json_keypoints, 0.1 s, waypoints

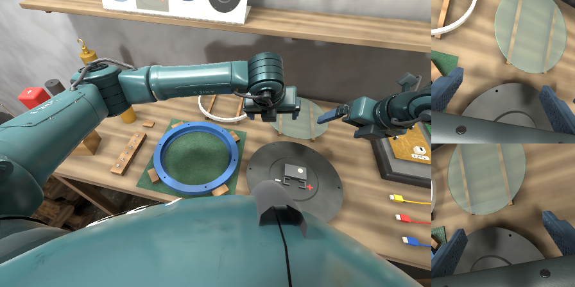R 513 -222 138, 46 24 -86, 1 -97 -26, 100. L 511 -43 140, 46 -23 -85, -1 -97 26, 101. Base. Head 14 53. Camera 101 18 517, 58 15 -80, 24 -97 0
{"right": {"points": [457.2, -250.0, 240.3, 512.2, -163.8, 153.3, 513.1, -279.9, 121.9]}, "left": {"points": [454.9, -14.9, 242.3, 510.1, -101.3, 155.5, 511.0, 15.7, 124.1]}, "base": [0.0, 0.0, 0.000], "head": [0.244, 0.925]}

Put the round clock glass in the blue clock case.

{"right": {"points": [475.2, -252.0, 231.4, 530.1, -168.8, 143.5, 531.1, -278.8, 113.9]}, "left": {"points": [473.2, -17.7, 233.6, 528.2, -101.3, 146.2, 528.7, 8.5, 115.8]}, "base": [-0.4, 0.0, 0.000]}
